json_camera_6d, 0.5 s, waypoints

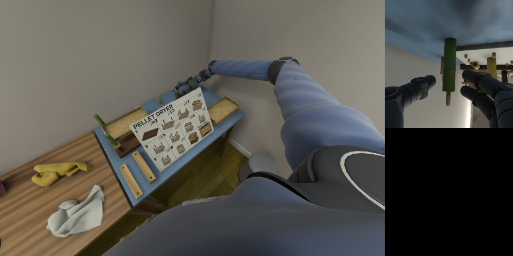R -120 -273 980, -86 50 9, 36 73 -58, 44, tips 0 -34 177, 15 32 178, -15 32 178. Base. Camera 1479, 0 -60 -80
{"arm": {"position": [-0.120, -0.273, 0.980], "rotation": [0.357, 0.464, 0.810, 0.361, 0.732, -0.578], "gripper": 0.044, "thumb": [0.000, -0.034, 0.177], "index": [0.015, 0.032, 0.178], "middle": [-0.015, 0.032, 0.178]}, "base": [0.000, 0.000, 0.000]}

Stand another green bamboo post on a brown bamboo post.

{"arm": {"position": [-0.121, -0.277, 0.977], "rotation": [0.784, 0.099, 0.612, 0.357, 0.735, -0.576], "gripper": 0.044, "thumb": [0.000, -0.034, 0.177], "index": [0.015, 0.032, 0.178], "middle": [-0.015, 0.032, 0.178]}, "base": [0.000, 0.000, 0.000]}
